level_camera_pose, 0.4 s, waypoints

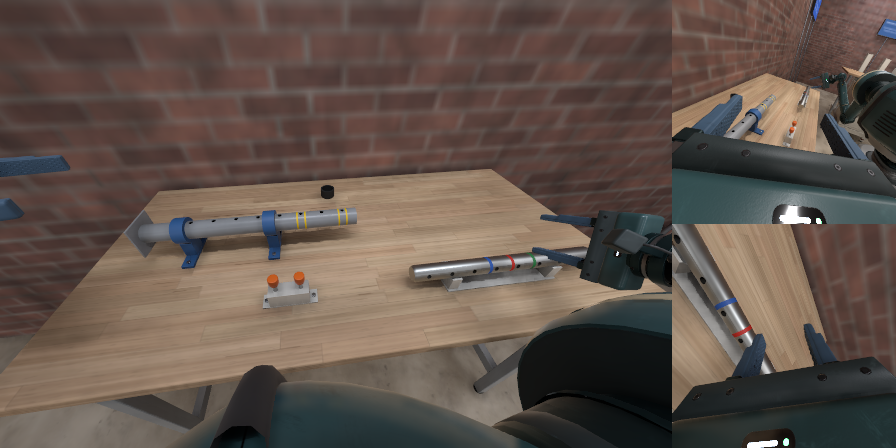R 403 295 313, -24 48 84, 11 -85 52, 54. L -368 138 237, 91 7 41, 41 -1 -91, 110. Base. Camera 432, 0 65 76, 100 0 0
R601574328476548584511415552054 L408535309591507541541499409110 B500500500

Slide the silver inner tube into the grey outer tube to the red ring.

R603588321488549586493413549054
